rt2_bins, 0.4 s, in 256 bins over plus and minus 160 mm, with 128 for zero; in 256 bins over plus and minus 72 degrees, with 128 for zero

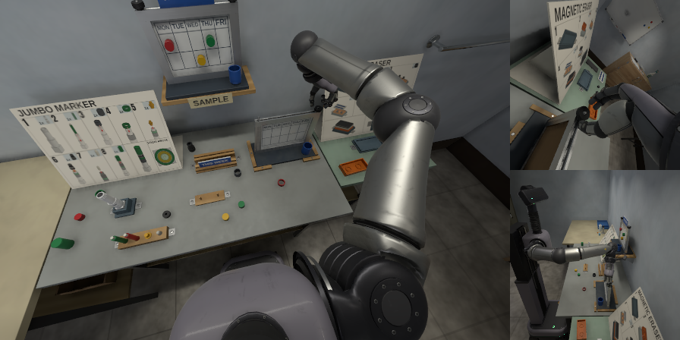R 562 -336 1023, 0 0 -100, -23 -97 0, 33, tips 13 16 104, 20 62 105, 5 62 105, -8 34 55. Base. Head -12 59. Camera 118 -16 1410, 50 -10 -86, -20 -98 0

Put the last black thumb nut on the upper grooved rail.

0 121 172 133 128 128 164 124 128 125 128 128 131 128 128 132 128 128 128 128 128 128 128 128 128
